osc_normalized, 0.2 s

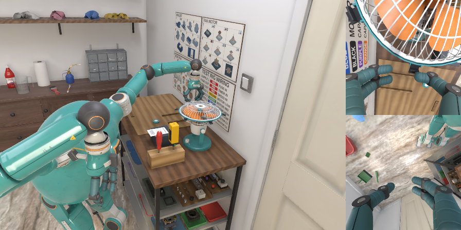R 360 -362 331, 1 0 -100, -17 99 0, 36, tips 0 -27 145, 12 26 147, -12 26 146. L 379 607 223, -1 0 -100, -67 -74 0, 39, tips 0 29 127, 12 -28 130, -12 -28 130. Base. Camera 675 -779 821, -26 86 -44, 95 31 3

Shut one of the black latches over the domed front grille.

[0.000, 0.000, 0.000, 0.000, 0.000, 0.000, 0.43, 0.000, 0.000, 0.000, 0.000, 0.000, 0.000, 0.000, 0.000, 0.000, -0.064, -0.030, -0.092, 0.000, 0.000, 0.000, 0.36, 0.000, 0.000, 0.000, 0.000, 0.000, 0.000, 0.000, 0.000, 0.000, 0.000, 0.000, 0.000]
